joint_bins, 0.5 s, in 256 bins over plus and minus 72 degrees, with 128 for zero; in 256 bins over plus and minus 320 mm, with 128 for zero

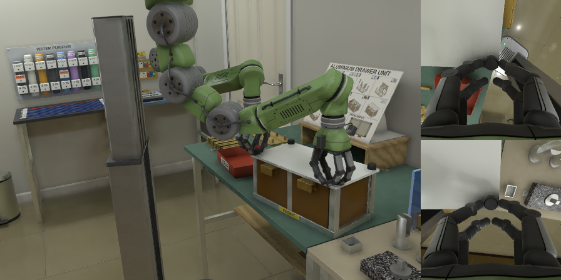R joints 26 4 36 76 113 156 146, 476 -389 179, 0 0 -100, 53 -85 0, 24, tips 18 -20 147, 18 21 147, -18 9 143, -18 -9 143. L joints -50 -34 87 52 133 131 -145, 313 -86 178, -1 0 -100, -85 -53 1, 24, tips 19 20 147, 18 -20 147, -18 -12 144, -18 12 144. Torso joints 838. Base. Camera 131 -1343 621, 3 95 -30, 100 -5 -6

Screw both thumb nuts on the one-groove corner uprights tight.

128 129 140 109 140 113 39 66 128 127 128 128 130 128 128 133 129 128 123 129 124 140 109 142 119 141 224 67 128 130 128 128 127 128 128 124 129 128 132 129 128 128 128 128
